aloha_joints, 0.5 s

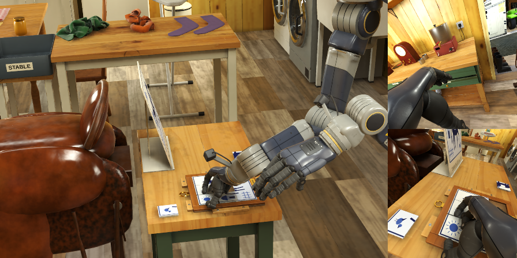R joints -16 24 -7 63 -44 -93 136, 537 -212 12, 45 -15 -88, -25 -97 4, 32, tips 16 15 108, 16 79 111, 6 45 63, -10 43 56, -22 42 51. L joints 0 15 -1 120 6 -79 15, 511 150 235, 30 -26 -92, -95 -13 -28, 96, tips 15 12 123, 21 -106 124, 4 -106 125, -13 -107 122, -28 -104 102. Torso joints 689. Base. Camera 1104 1203 931, -33 -85 -42, -93 38 -4
[-0.009, 0.262, -0.020, 2.088, 0.112, -1.383, 0.263, 1.00, 0.015, 0.012, 0.123, 0.021, -0.106, 0.124, 0.004, -0.106, 0.125, -0.013, -0.107, 0.122, -0.028, -0.104, 0.102, -0.278, 0.421, -0.127, 1.107, -0.767, -1.620, 2.376, 0.33, 0.016, 0.015, 0.108, 0.016, 0.079, 0.111, 0.006, 0.045, 0.063, -0.010, 0.043, 0.056, -0.022, 0.042, 0.051, 0.689, 0.000, 0.000, 0.000]

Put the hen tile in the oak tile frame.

[-0.008, 0.263, -0.020, 2.087, 0.112, -1.383, 0.263, 1.00, 0.015, 0.012, 0.123, 0.021, -0.106, 0.124, 0.004, -0.106, 0.125, -0.013, -0.107, 0.122, -0.028, -0.104, 0.102, -0.257, 0.570, -0.106, 1.029, -0.738, -1.636, 2.281, 0.39, 0.015, 0.010, 0.113, 0.015, 0.082, 0.114, 0.007, 0.043, 0.071, -0.010, 0.042, 0.061, -0.022, 0.041, 0.054, 0.689, 0.000, 0.000, 0.000]
